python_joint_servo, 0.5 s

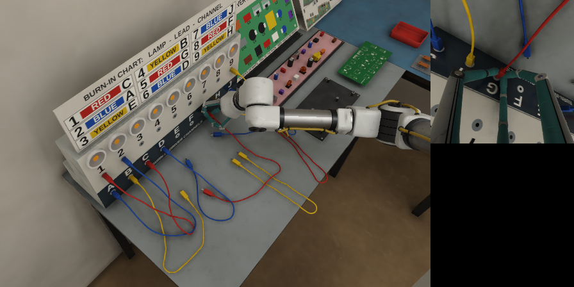R joints 30 44 -42 96 25 -64 -44, 705 -350 54, 60 -7 -80, 11 99 0, 6, tips 0 -14 198, 3 7 196, -5 6 198. Torso joints 452. Base. Camera 265 264 957, 32 -48 -82, -82 -57 1
arm.servo_j([0.526, 0.766, -0.739, 1.677, 0.443, -1.120, -0.768])
arm.gripper.move(0.006)
arm.move_thumb(0.000, -0.014, 0.198)
arm.move_index(0.003, 0.007, 0.196)
arm.move_middle(-0.005, 0.006, 0.198)
torso.move(0.452)
base.move(0.000, 0.000, 0.000)

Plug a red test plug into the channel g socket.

arm.servo_j([0.459, 0.744, -0.720, 1.653, 0.269, -0.976, -0.699])
arm.gripper.move(0.041)
arm.move_thumb(0.000, 0.019, 0.184)
arm.move_index(-0.027, -0.015, 0.177)
arm.move_middle(0.029, -0.017, 0.176)
